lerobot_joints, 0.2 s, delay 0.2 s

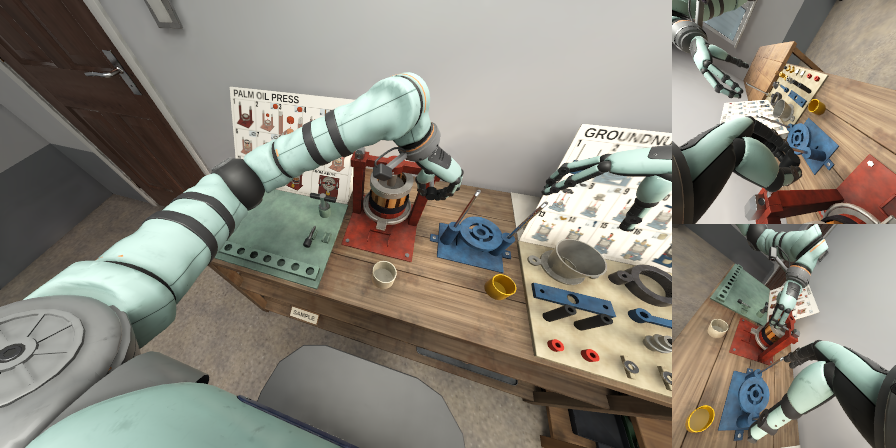R joints 56 81 -25 111 132 -87 9, 466 -255 293, -1 0 -100, 50 87 0, 81, tips 13 -10 103, 18 89 104, 3 90 105. L joints 76 29 -44 95 101 -90 4, 501 -50 226, 21 0 -98, 0 100 0, 15, tips 13 -25 104, 17 -52 105, 4 -53 105. Torso joints 216. Base. Head 18 46. Camera 151 23 569, 54 22 -82, 30 -95 -5
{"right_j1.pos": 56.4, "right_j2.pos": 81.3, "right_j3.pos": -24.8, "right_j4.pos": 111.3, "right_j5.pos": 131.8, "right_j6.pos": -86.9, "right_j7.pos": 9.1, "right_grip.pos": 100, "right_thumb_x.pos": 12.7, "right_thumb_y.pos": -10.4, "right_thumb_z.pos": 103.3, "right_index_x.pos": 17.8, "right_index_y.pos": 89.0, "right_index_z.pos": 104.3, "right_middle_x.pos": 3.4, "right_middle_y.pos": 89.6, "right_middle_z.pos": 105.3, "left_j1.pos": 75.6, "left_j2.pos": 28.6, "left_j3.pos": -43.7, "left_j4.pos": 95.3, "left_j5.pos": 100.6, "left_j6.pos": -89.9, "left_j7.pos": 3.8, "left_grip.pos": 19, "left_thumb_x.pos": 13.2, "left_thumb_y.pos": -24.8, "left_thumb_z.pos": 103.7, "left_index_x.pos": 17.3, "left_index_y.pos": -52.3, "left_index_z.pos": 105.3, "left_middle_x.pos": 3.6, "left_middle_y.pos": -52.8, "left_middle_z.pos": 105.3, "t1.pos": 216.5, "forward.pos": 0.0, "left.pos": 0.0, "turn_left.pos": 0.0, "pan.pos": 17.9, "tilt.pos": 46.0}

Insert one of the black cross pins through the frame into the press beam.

{"right_j1.pos": 56.4, "right_j2.pos": 81.3, "right_j3.pos": -24.8, "right_j4.pos": 111.3, "right_j5.pos": 131.8, "right_j6.pos": -86.9, "right_j7.pos": 9.1, "right_grip.pos": 100, "right_thumb_x.pos": 12.6, "right_thumb_y.pos": -10.3, "right_thumb_z.pos": 103.3, "right_index_x.pos": 17.8, "right_index_y.pos": 89.0, "right_index_z.pos": 104.3, "right_middle_x.pos": 3.4, "right_middle_y.pos": 89.6, "right_middle_z.pos": 105.3, "left_j1.pos": 76.3, "left_j2.pos": 27.6, "left_j3.pos": -43.3, "left_j4.pos": 91.6, "left_j5.pos": 100.2, "left_j6.pos": -89.5, "left_j7.pos": 0.0, "left_grip.pos": 1, "left_thumb_x.pos": 14.7, "left_thumb_y.pos": -43.3, "left_thumb_z.pos": 97.4, "left_index_x.pos": 16.9, "left_index_y.pos": -39.9, "left_index_z.pos": 101.0, "left_middle_x.pos": 4.2, "left_middle_y.pos": -45.1, "left_middle_z.pos": 102.4, "t1.pos": 216.5, "forward.pos": 0.0, "left.pos": 0.0, "turn_left.pos": 0.0, "pan.pos": 17.8, "tilt.pos": 46.0}
